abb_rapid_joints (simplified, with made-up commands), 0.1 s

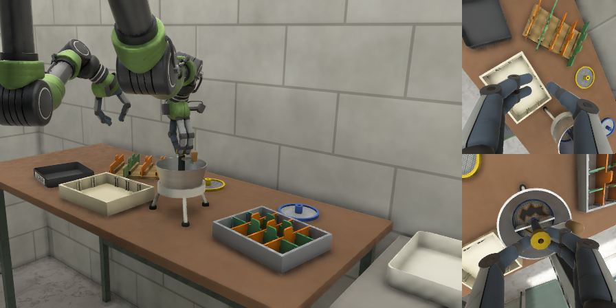R joints -47 34 59 20 -69 138, 482 245 197, -1 -16 -99, -7 -99 16, 21, tips 0 -19 145, 12 20 147, -12 18 146. L joints 54 -10 121 43 -78 103, 390 505 254, 28 26 -92, 92 -35 18, 22, tips 0 20 145, 12 -19 146, -12 -19 146. Torso joints 834. Base. Camera -127 -809 497, 58 77 -25, 80 -59 3
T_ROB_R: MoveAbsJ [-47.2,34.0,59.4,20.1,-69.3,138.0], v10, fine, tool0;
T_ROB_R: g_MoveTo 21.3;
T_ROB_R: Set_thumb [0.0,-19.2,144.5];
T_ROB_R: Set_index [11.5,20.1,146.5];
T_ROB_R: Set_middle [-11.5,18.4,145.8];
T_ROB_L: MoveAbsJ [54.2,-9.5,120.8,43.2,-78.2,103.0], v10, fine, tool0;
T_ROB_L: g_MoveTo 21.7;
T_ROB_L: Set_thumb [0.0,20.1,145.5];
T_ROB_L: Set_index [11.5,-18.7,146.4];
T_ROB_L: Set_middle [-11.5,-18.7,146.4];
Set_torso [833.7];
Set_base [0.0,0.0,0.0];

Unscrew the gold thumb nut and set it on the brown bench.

T_ROB_R: MoveAbsJ [-46.0,37.8,53.1,30.7,-82.5,104.1], v500, fine, tool0;
T_ROB_R: g_MoveTo 5.2;
T_ROB_R: Set_thumb [0.0,2.8,134.5];
T_ROB_R: Set_index [11.5,0.1,138.5];
T_ROB_R: Set_middle [-11.5,3.4,139.8];
T_ROB_L: g_MoveTo 21.4;
T_ROB_L: Set_thumb [0.0,19.8,145.6];
T_ROB_L: Set_index [11.5,-18.6,146.8];
T_ROB_L: Set_middle [-11.5,-18.6,146.8];
Set_base [0.2,0.0,0.0];
